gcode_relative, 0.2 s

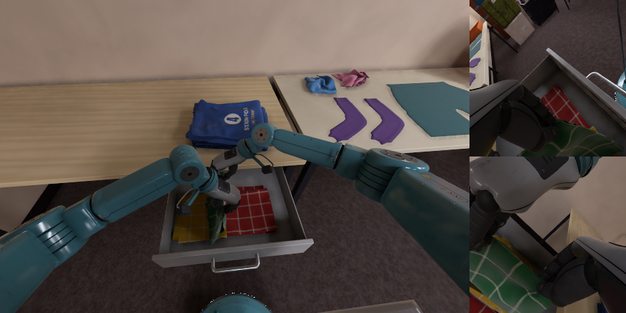R 512 1 814, 0 16 -99, 1 99 16, 0, tips 16 41 123, 19 55 125, 5 55 124. L 397 2 814, 0 16 -99, 1 99 16, 0, tips 15 -40 122, 19 -55 125, 5 -54 124. Base. Head -6 49. Camera 158 -8 1330, 66 -7 -75, -10 -99 0

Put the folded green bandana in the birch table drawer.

T1 G91 G1 X0.1 Y-14.9 Z-8.1 A0.7 B0.0 C0.0 S0.0
T2 G91 G1 X-0.2 Y-15.4 Z-8.4 A1.0 B0.0 C0.0 S0.0
